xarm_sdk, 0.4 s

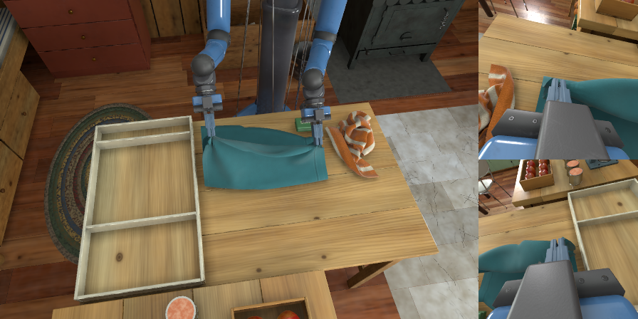R 639 -72 254, 74 34 -57, 42 -91 0, 3. L 502 283 161, 72 33 -61, 42 -91 0, 3. Base. Camera 1223 201 1107, -51 -15 -85, -28 96 0
right.set_servo_cartesian([638.9, -72.4, 254.4, -179.7, -55.0, 24.4])
right.set_gripper_position(23)
left.set_servo_cartesian([502.0, 283.4, 160.7, -179.8, -52.2, 24.5])
left.set_gripper_position(27)
base.move(0.0, 0.0, 0.0)

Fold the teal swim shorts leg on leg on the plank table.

right.set_servo_cartesian([595.5, -93.6, 222.5, -179.8, -55.0, 24.5])
right.set_gripper_position(4)
left.set_servo_cartesian([475.6, 271.1, 145.8, -179.6, -52.2, 24.3])
left.set_gripper_position(45)
base.move(0.0, 0.1, 0.0)
